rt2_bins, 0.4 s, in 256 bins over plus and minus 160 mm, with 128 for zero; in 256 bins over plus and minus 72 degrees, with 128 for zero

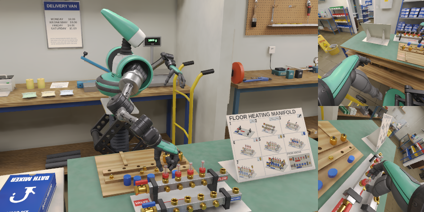R 17 -767 148, 0 0 -100, 99 16 0, 21, tips 15 29 124, 24 65 125, 6 65 126, -10 40 66, -21 39 59. L 336 22 263, -39 -38 -84, -66 75 -3, 96, tips 15 12 123, 21 -106 124, 4 -106 125, -13 -107 122, -28 -104 102. Base. Camera -313 -1709 724, 29 90 -31, 95 -30 1

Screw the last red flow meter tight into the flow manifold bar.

0 128 128 129 128 128 126 225 128 131 128 128 125 128 128 123 127 128 128 128 128 128 128 128 128 128 128 128 128 0 128 128 128 128 128 128 128 128 128 128 128 128 128 128 128 128 128 128
